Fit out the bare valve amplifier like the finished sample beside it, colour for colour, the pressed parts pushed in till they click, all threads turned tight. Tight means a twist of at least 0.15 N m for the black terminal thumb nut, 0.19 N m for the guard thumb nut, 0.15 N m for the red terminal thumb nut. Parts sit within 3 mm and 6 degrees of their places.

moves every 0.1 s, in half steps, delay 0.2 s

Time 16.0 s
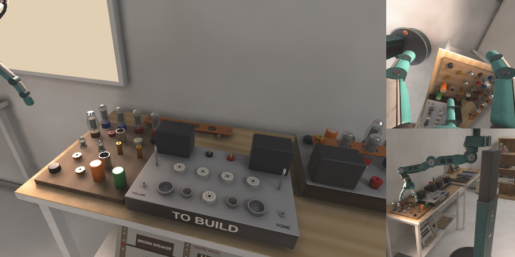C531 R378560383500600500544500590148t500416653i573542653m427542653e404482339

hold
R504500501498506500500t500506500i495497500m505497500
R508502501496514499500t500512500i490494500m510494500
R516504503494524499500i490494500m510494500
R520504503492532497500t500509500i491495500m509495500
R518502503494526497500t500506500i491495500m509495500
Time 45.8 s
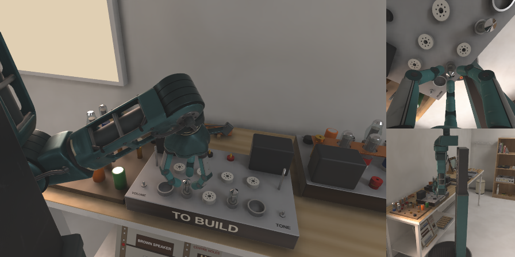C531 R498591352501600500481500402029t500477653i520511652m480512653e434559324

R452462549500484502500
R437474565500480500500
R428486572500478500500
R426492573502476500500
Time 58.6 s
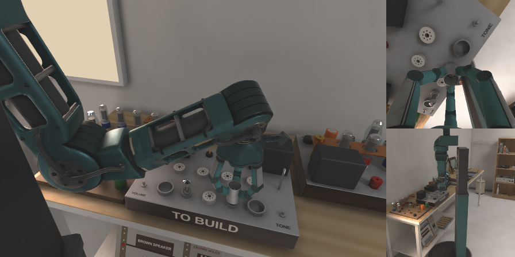C531 R525594345501600500471500404023t500481651i517510652m482510651e456555325

R500514500
R498512500
R500512500
R500514500
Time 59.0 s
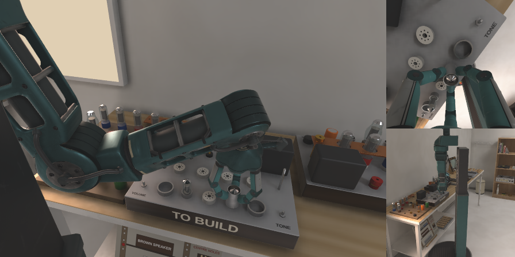C531 R525597345501600500471500404023t500481651i517510652m482510651e455556325

R500516500
R498522500
R500526500
hold
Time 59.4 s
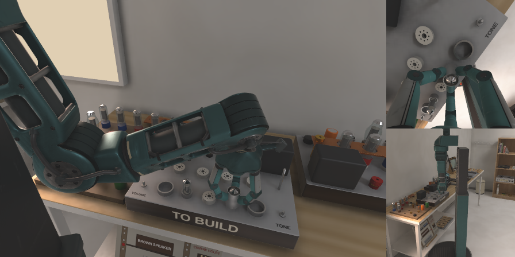C531 R525598345502600500471501404023t500482651i517510652m482510651e455555325

R498524500
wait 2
R498518500t500515493i480488489m520489490
R498512500t500499500i499500500m501500500
R498508500i501500500m499500500
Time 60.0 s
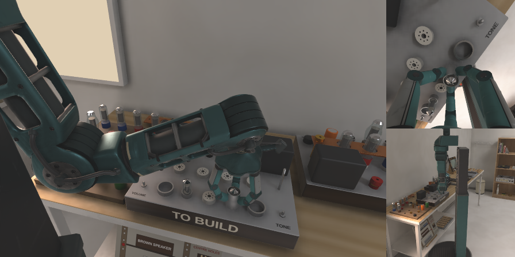C531 R525598345503600500471501404023t500482651i517510652m482510651e455556325

R498504500t500499500
R498500500t500499500i501500500m499500500
Rt500498500i501501500m499501500
Rt500494500i505503499m496503500
